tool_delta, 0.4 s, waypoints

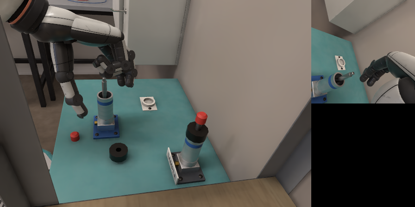R -80 283 391, 33 94 -11, 59 -11 80, 105, tips 21 2 177, 33 128 178, 9 130 178, -14 57 94, -30 55 85. Camera 450, 7 61 79, 99 -11 0

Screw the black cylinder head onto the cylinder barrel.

R497474572501500521465t500519500i500480500m500481500r500501499l500500500
